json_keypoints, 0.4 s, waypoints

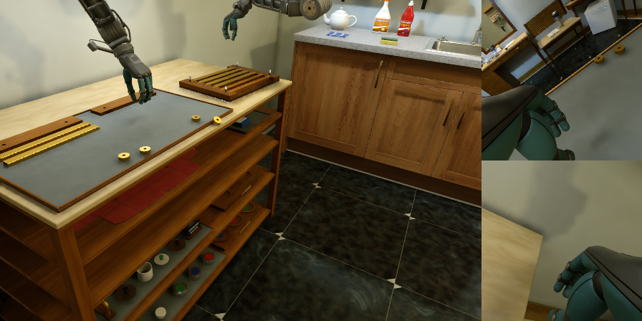R 364 -292 974, 0 0 -100, 100 0 0, 26, tips 15 27 124, 24 67 125, 6 67 125, -10 40 66. L 19 400 899, -1 0 -100, 96 27 -1, 26, tips 15 -26 125, 24 -67 125, 7 -67 125, -10 -41 66. Base. Camera -983 887 1295, 62 -60 -50, -67 -74 5
{"right": {"points": [363.7, -292.0, 1093.8, 341.2, -291.7, 973.8, 386.8, -291.7, 973.9], "thumb": [15.4, 26.6, 124.2], "index": [23.6, 66.8, 125.5], "middle": [6.0, 67.5, 125.0], "ring": [-10.1, 40.0, 66.2]}, "left": {"points": [20.4, 399.7, 1018.8, 41.8, 406.2, 898.6, -2.9, 393.9, 898.9], "thumb": [14.6, -26.0, 124.6], "index": [23.7, -67.5, 125.4], "middle": [6.6, -67.3, 125.0], "ring": [-10.0, -40.5, 65.9]}, "base": [0.0, 0.0, 0.000]}

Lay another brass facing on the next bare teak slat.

{"right": {"points": [363.7, -292.1, 1093.8, 341.0, -291.8, 973.8, 387.0, -291.8, 973.9], "index": [23.7, 67.0, 125.5], "middle": [6.0, 66.8, 125.5], "ring": [-10.1, 39.9, 65.6]}, "left": {"points": [-2.0, 553.3, 1015.9, 18.9, 560.4, 895.7, -25.6, 547.5, 896.1], "thumb": [14.1, -25.4, 124.5], "index": [23.7, -67.3, 125.4], "middle": [6.5, -67.0, 125.0], "ring": [-9.9, -40.5, 66.0]}, "base": [0.1, -0.1, 0.000]}
